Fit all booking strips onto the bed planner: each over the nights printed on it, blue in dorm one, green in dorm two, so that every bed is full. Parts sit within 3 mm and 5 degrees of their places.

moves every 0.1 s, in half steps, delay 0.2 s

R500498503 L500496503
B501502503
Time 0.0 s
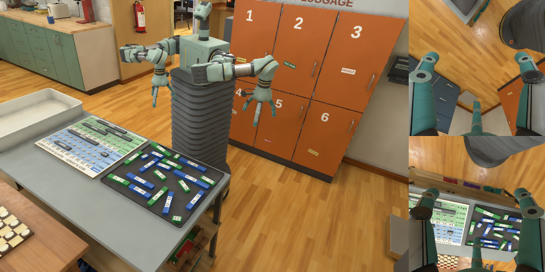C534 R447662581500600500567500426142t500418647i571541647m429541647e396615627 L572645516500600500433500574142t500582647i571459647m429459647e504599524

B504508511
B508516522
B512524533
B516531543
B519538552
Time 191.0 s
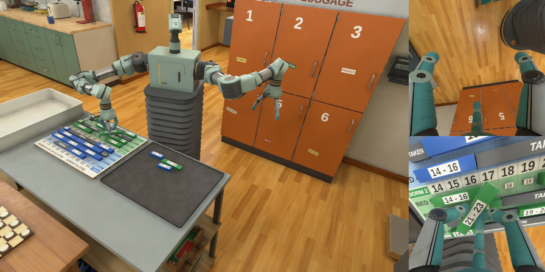C534 R372705561500600499481501598016t500477647i506511642m493511642e322651616 L597660559500600500402500521142t500582647i571459647m429459647e538615525

R394498602500554500500
R396500603500554500500
R397500601502554501500
R405504592502550501500
R415510580500544500500
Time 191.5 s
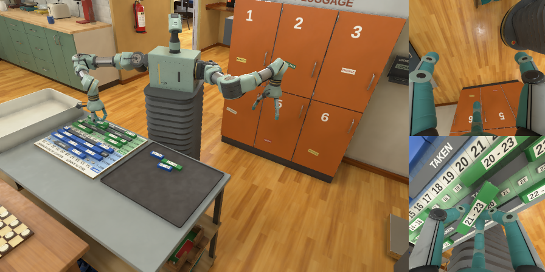C534 R347706585500600500525500597016t500477647i506511642m493511642e318627649 L597660559500600500402500521142t500582647i571459647m429459647e538615525

R439516558500532500500i489485490m512485490
R460516540500522500500
R482512521
hold
R499498502499500502500
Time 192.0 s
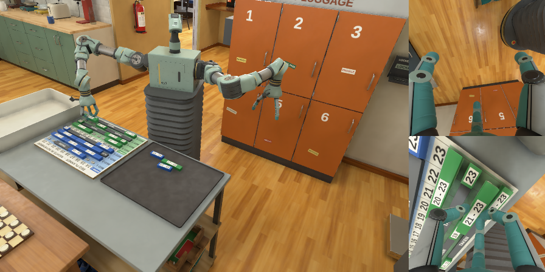C534 R332709600500600500551500586016t500477647i506511642m494511642e322614659 L597660559500600500402500521142t500582647i571459647m429459647e538615525

hold
hold
R502510501497498503500
R502520501495498503500
R503522503
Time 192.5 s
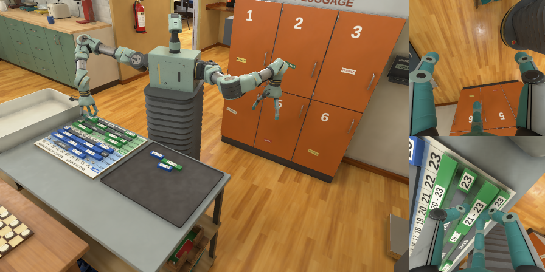C534 R331709600500600500552500586016t500477647i506511642m494511642e322614660 L597660559500600500402500521142t500582647i571459647m429459647e538615525

R502514501
R503508503
R502504501t500517493i491488493m510490493
R500502500t500506498i497496498m503496498
Rt500499500i501500500m499500500
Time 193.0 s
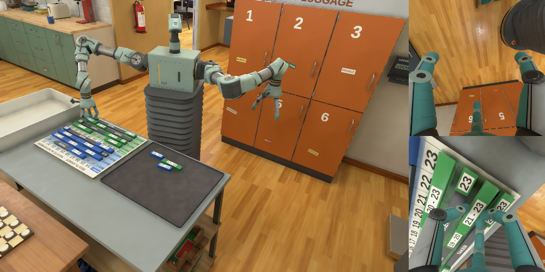C534 R331714600499600498551503586016t500477647i506511642m494511642e322615659 L597660559500600500402500521142t500582647i571459647m429459647e538615525

Rt500498500i502501500m498501500
Rt500497499i503502500m497502500
Rt500497499i504502500m496502500
Rt500497500i511502503m490502503
Rt500499500i512501504m489501504
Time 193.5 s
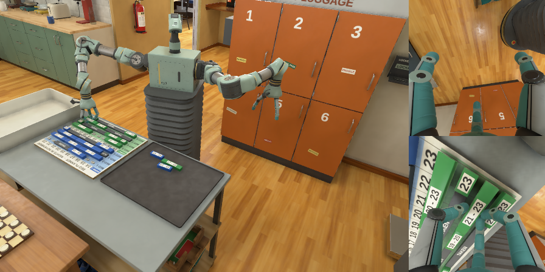C534 R331714600498600498551503586022t500473647i509513642m491513642e321616659 L597660559500600500402500521142t500582647i571459647m429459647e538615525

Ri511500504m489500504
Ri508500503m491501503
R502494501i508500502m492501502
R502488501i507501502m493501502
R499478502i507501502m496500501
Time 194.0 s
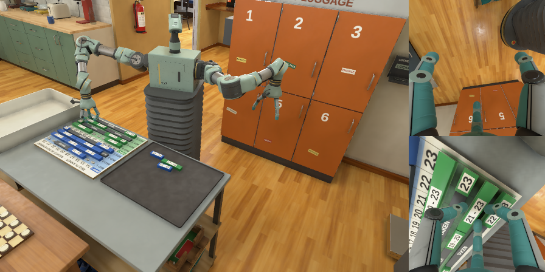C534 R331714600498600498551503586036t500472647i520513646m479514646e321615659 L597660559500600500402500521142t500582647i571459647m429459647e538615525

R502470501t500501500i501499500m501499500
R512470495i498499499
R528474482
R554480462
R579484444i499500500
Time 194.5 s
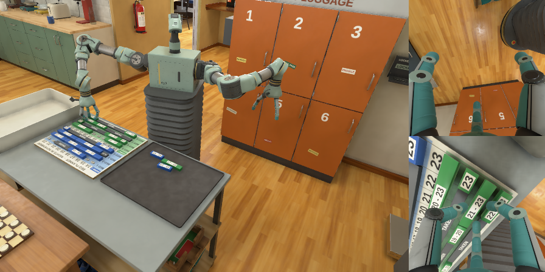C534 R332709599498600498551503586040t500473647i525513647m476513647e322614659 L597660559500600500402500521142t500582647i571459647m429459647e538615525

R604490428
R617496419
R627498414e494648366
R630498414e512642344
R630496414
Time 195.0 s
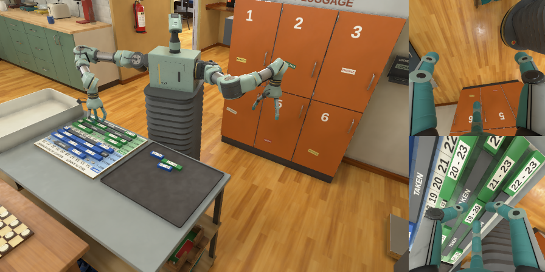C534 R353707584498600498551503586038t500473647i524513647m476513647e318638641 L597660559500600500402500521142t500582647i571459647m429459647e538615525

R631496415
R631496415501500498500
R633498416e575538324
R631498418e585508330
R631498418e589488342
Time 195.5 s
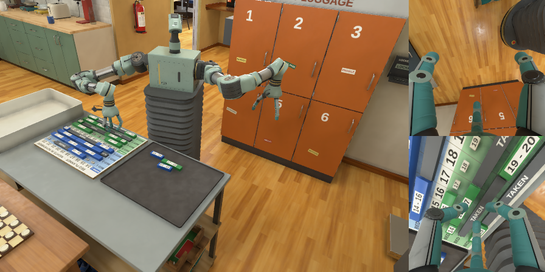C534 R383707563499600498551502586038t500473647i524513647m476513647e329659601 L597660559500600500402500521142t500582647i571459647m429459647e538615525

R631496418e601490358
R630498419e607486373
R630498419501500498500e616488386
R632498421e621478396
R632496421e625482410
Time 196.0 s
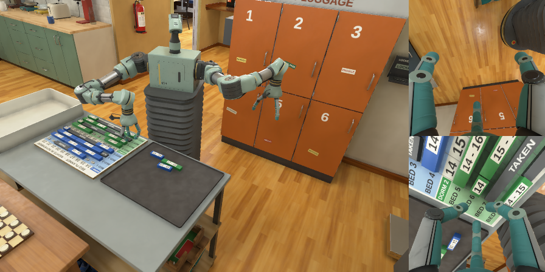C534 R413707543499600498551502586038t500473647i524513647m476513647e352656568 L597660559500600500402500521142t500582647i571459647m429459647e538615525

R632496421
R632498423
R632498423e639480446
R630500425e644474455
R630502425e651482469
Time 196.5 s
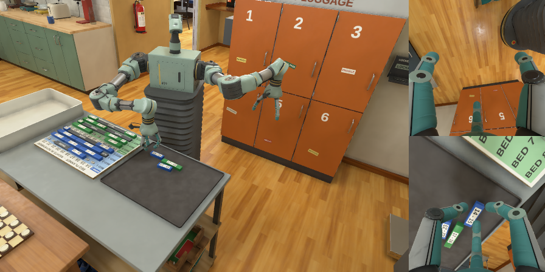C534 R444707524499600500551501586038t500473647i524513647m476513647e383652550 L597660559500600500402500521142t500582647i571459647m429459647e538614525

R621510433e646492483
R605518442e636500495
R575526456
R548530472
R522520487
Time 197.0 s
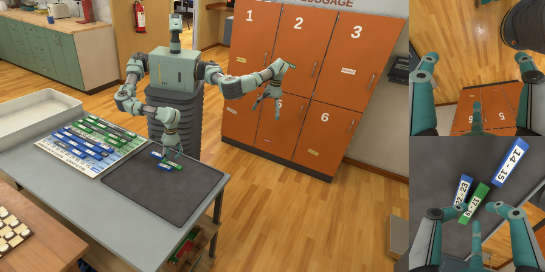C534 R472709508499600500551501586038t500473647i524513647m476513647e415649545 L597660559500600500402500521142t500582647i571459647m429459647e538614525

R505508497500500497500
hold
hold
hold
hold
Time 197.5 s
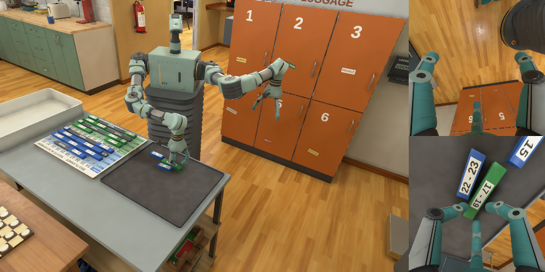C534 R477713505500600500551500586038t500473647i524513647m476513647e420650546 L597660559500600500402500521142t500582647i571459647m429459647e538614525

hold
R497498503
R495498503
hold
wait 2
R499502504
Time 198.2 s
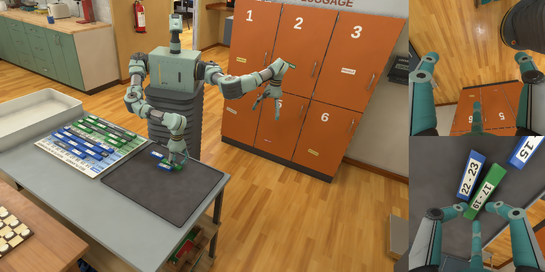C534 R477713505500600500551500586038t500473647i524513647m476513647e419651546 L597660559500600500402500521142t500582647i571459647m429459647e538614525

R499506504
R499514504
R499518504
R499520504
R499516504
R497510503
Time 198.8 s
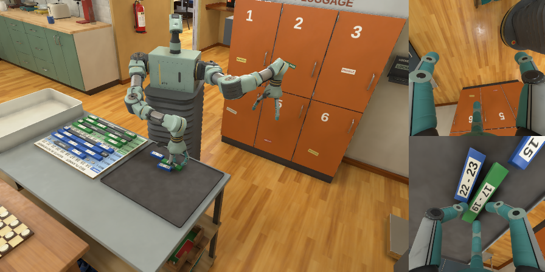C534 R477717505500600500551500586038t500473647i524513647m476513647e419653547 L597660559500600500402500521142t500582647i571459647m429459647e538614525

hold
hold
Rt500504500i496498500m505498500
Rt500512500i489494500m511494500
Rt500512500m511494500
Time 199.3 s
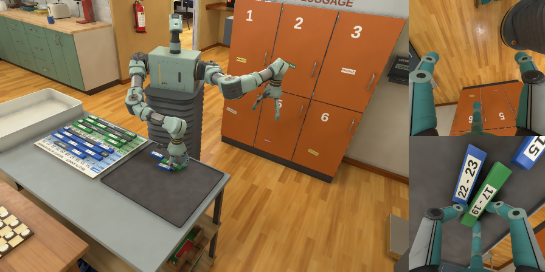C534 R477719505500600500551500586037t500474647i523513647m477513647e420654547 L597660559500600500402500521142t500582647i571459647m429459647e538614525

Rt500504498i496497498m505496497
Rt500511493i488491492m512490491
Rt500520488i480485484m521484484
R500498503t500522488i478485484m522485484
Rt500524489i482485488m518485488
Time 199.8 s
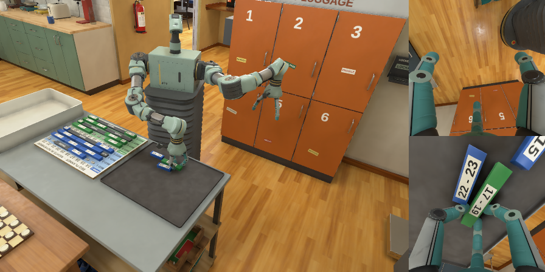C534 R477719505500600500551500586021t500476647i512511644m488511644e420654547 L597660559500600500402500521142t500582647i571459647m429459647e538614525

Ri488486492m512486491
Rt500523489i489486492
Rm511485490
hold
R497496503
R497490503i490485491
R497482503
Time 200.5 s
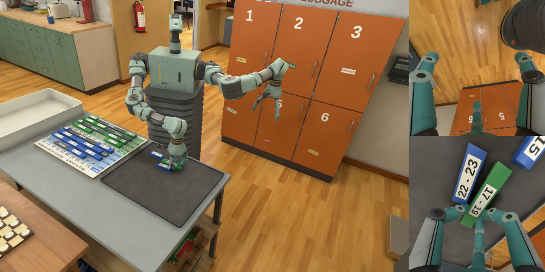C534 R477719505500600500551500586016t500476647i506510642m494510642e420654547 L597660559500600500402500521142t500582647i571459647m429459647e538614525

R497468503
R497456503m510484490
R488448508500494500500
R475446513500484500500i491484490
R451454524500466500500i488486490m512486490
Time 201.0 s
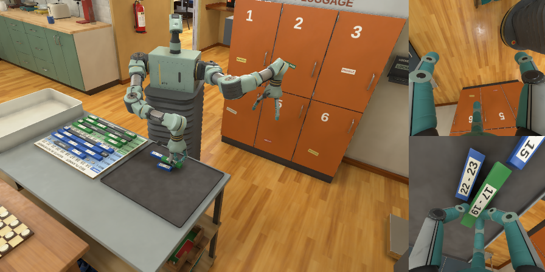C534 R476712505500600500550501586016t500476647i506510642m494510642e418649546 L597660559500600500402500521142t500582647i571459647m429459647e538614525

R426464534500450500500
R404480544502434501500
R392490552502426501500e380492510
R386496555502420501500
R384496556500420500500
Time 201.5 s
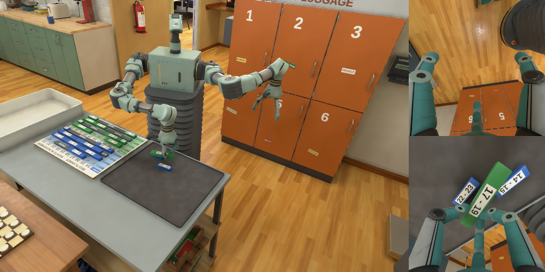C534 R459705513500600499511501599016t500476647i506510642m494510642e396644545 L597660559500600500402500521142t500582647i571459647m429459647e538614525

R385496554500418500500
R385498554502420501500
R385498554502420501500
R385498554502420501500
R385498554503418500500
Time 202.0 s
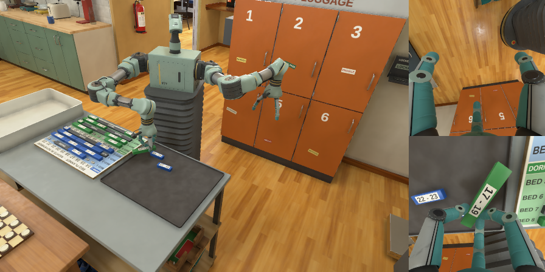C534 R433705525500600499449501586016t500476647i506510642m494510642e368639553 L597660559500600500402500521142t500582647i571459647m429459647e538614525

R385498554503418500500
R383498553500418500500
R385496554500418500500
R385496554500418500500
R385498554502420501500
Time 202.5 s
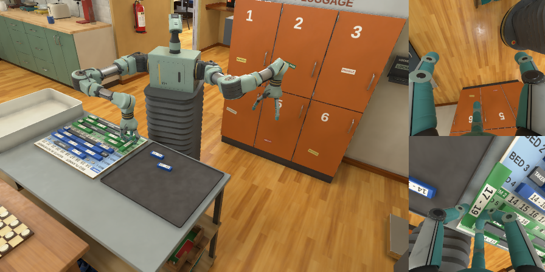C534 R406705537500600499407501537016t500476647i506510642m494510642e345632569 L597660559500600500402500521142t500582647i571459647m429459647e538614525

R383498553502420501500
R385498554500418500500
R385498554500418500500
R385498554500418500500
R385498554502418501500
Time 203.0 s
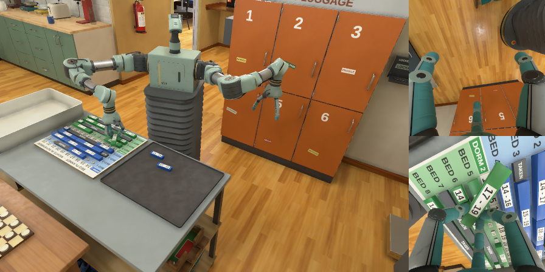C534 R380705549501600500404501474016t500476647i506510642m494510642e327626593 L597660559500600500402500521142t500582647i571459647m429459647e538615525

R389502552500418500500
R397506549499424502500
R410510544499434502500
R433514532500452503500
R456518520502468501500
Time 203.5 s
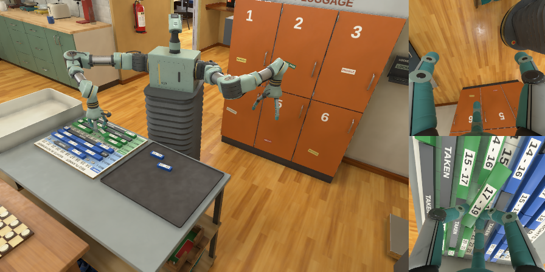C534 R355706561501600500436500423016t500476647i506510642m494510642e319625618 L597660559500600500402500521142t500582647i571459647m429459647e538615525

R479512509502482501500
R492504503
hold
hold
hold
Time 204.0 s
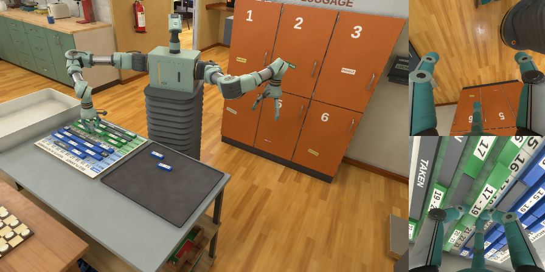C534 R349709563500600500449500414016t500476647i506510642m494510642e318626622 L597660559500600500402500521142t500582647i571459647m429459647e538615525

hold
hold
R504498501
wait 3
R502512501501500496500
R502526501504500493500
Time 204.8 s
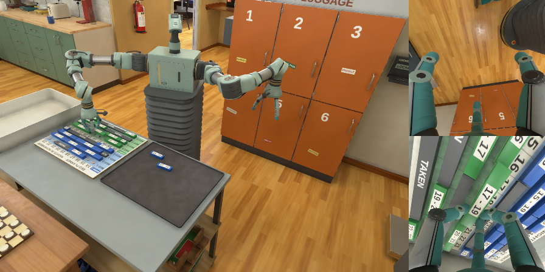C534 R349709563500600500448500414016t500476647i506510642m494510642e318626622 L597660559500600500402500521142t500582647i571459647m429459647e538615525

R502528501
R502516501503500497500
R502506501
R500502503t500518492i490491492m510490492
Rt500506498i497496498m503496498
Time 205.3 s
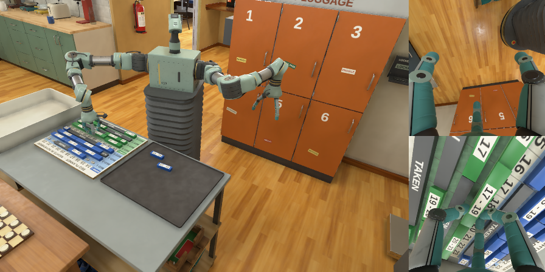C534 R350714563504600503449504414016t500476647i506510642m494510642e318628620 L597660559500600500402500521142t500582647i571459647m429459647e538615525

R500500503t500499500i501500500m499500500
Rt500498500i502501500m498501500
Rt500497499i503501500m497501500
Rt500497499i504502500m496502500
Rt500496500i512503503m489503503
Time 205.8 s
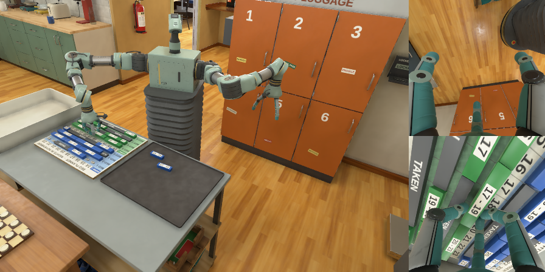C534 R350714563504600503448504414021t500473647i508512642m492512642e318628620 L597660559500600500402500521142t500582647i571459647m429459647e538615525

Rt500498500i512502503m488502503
Ri511501503m489501503
Ri507500502m493500502
Ri504500502
Rm497500501
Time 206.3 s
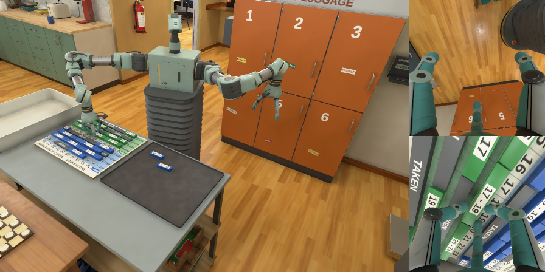C534 R350714563504600503449504414037t500471646i521514645m479514645e318628620 L597660559500600500402500521142t500582647i571459647m429459647e538615525

Ri501500501
Rt500498501i501500500
Rt500495501i503502500m497502500
R502494501t500494501
R502488501t500494501
R500476503t500494501
R502468501t500501500
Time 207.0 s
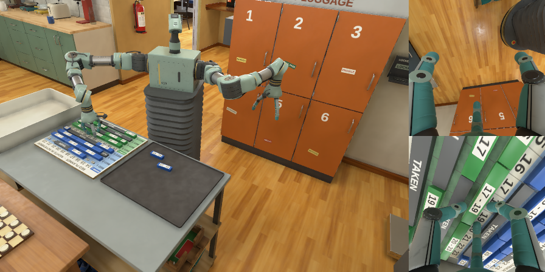C534 R350714563504600503449504414047t500467647i526516647m474515646e318628620 L597660559500600500402500521142t500582647i571459647m429459647e538615525

R511468496t500503499
R529472491t500504499
R556478477
R583482468499500502500t500501500
R607490458
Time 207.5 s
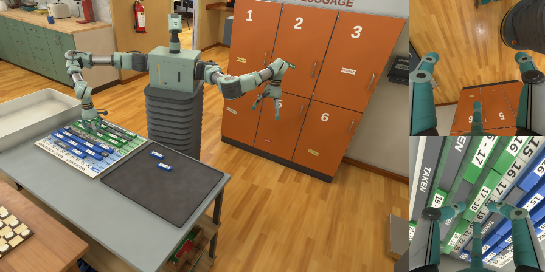C534 R354708562504600502448504414046t500469646i526516647m473515646e319626618 L597660559500600500402500521142t500582647i571459647m429459647e538615525

R623494452e542490378
R630496451499498502500
R632496450
R632496450
R632498450
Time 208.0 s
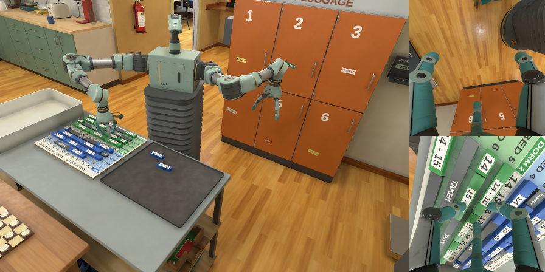C534 R381706550502600502449503414046t500469647i526516647m473515646e329624591 L597660559500600500402500521142t500582647i571459647m429459647e538615525

R632498450497500500500
R631498452
R631498449
R630498451
R630500451499498502500
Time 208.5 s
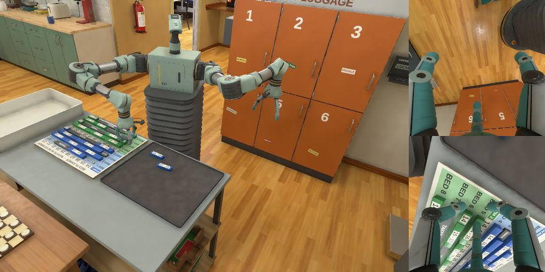C534 R412707538501600501449502414046t500469647i527516647m473515646e350626564 L597660559500600500402500521142t500582647i571459647m429459647e538615525

R628504452
R619512454
R602518461497500500500
R574526472
R548528484
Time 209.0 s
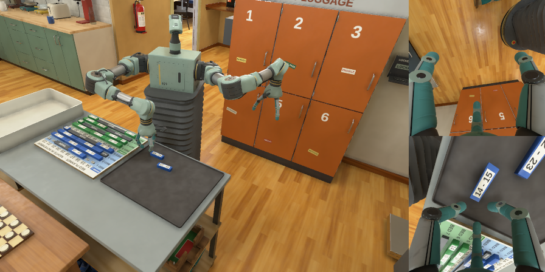C534 R441709526500600501450501414046t500469647i527516647m473515646e377629549 L597660559500600500402500521142t500582647i571459647m429459647e538615525

R522520493
R507508498
hold
hold
hold
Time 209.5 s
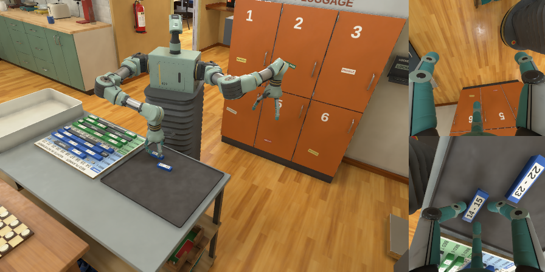C534 R447713524500600500450500414046t500469647i527516647m473515646e384632546 L597660559500600500402500521142t500582647i571459647m429459647e538614525

hold
hold
R495498503
hold
hold
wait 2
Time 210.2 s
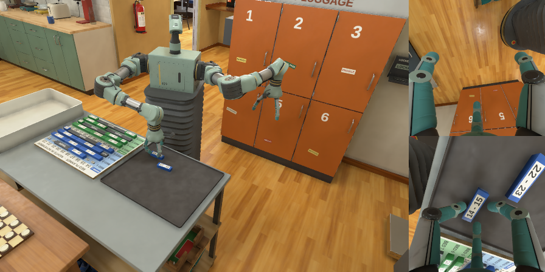C534 R447713524500600500450500414046t500469647i527516647m473515646e384632546 L597660559500600500402500521142t500582647i571459647m429459647e538614525

R499510502500498500500
R500524500498496499500t500504500i496497500m503498500
R499528502t500512500i490494500m510494500
R499522502t500512500i490494500
Rt500512500i489494500m510494500
Rt500504498i496496498m503497498
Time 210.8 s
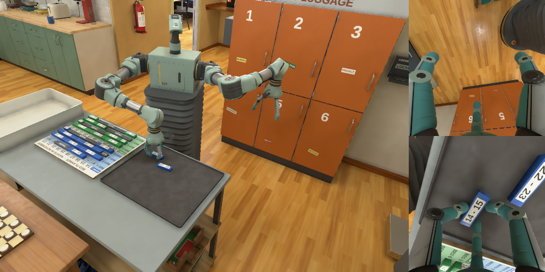C534 R447718523500600500451500413032t500476647i520513647m480513647e384635547 L597660559500600500402500521142t500582647i571459647m429459647e538614525

R497502503t500512494i487490492m512491493
Rt500520489i479484484m521485485
Rt500523488i478483484m523484485
R499498502t500523488i486484489m514485490
R499492502t500522489i494484494m505485494
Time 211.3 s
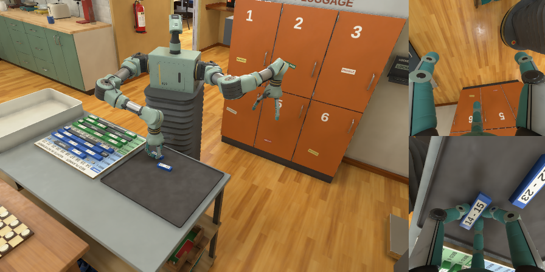C534 R447718524500600500451500413016t500477647i506511641m493511641e384636547 L597660559500600500402500521142t500582647i571459647m429459647e538615525

R499484502500500500500i495483494m504484495
R499468502
R497456503500502500500t500523488i496482493m504483494
R493450502500506500500
R484450500500516500500i497482494m503483494
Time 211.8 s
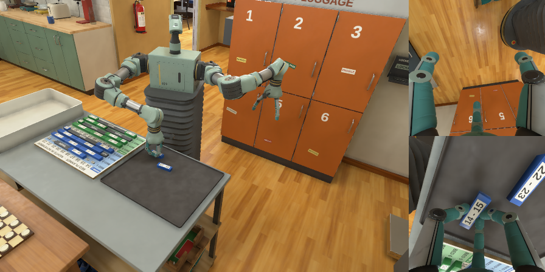C534 R447714523500600500451500413016t500476647i506510642m493510642e384633547 L597660559500600500402500521142t500582647i571459647m429459647e538614525

R471456496500532500500
R457466495500546500500t500525487i498482494m502483494
R444480491500560500500i499482494m501483494
R435490489500570500500e449514517
R432496487500574500500i500482495m500483495
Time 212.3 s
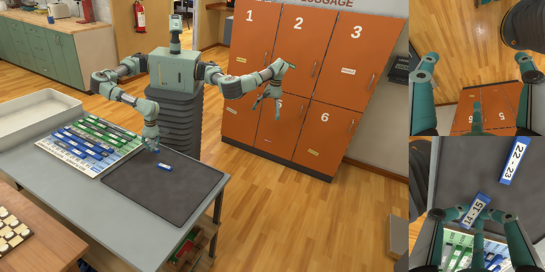C534 R440706522500600500429500429016t500475647i507509642m493509642e377628549 L597660559500600500402500521142t500582647i571459647m429459647e538614525

R431498488500576500500i501481495m499482496
R431498488500576500500
R433496489500576500500
R431498488500576500500
R431498488500574500500
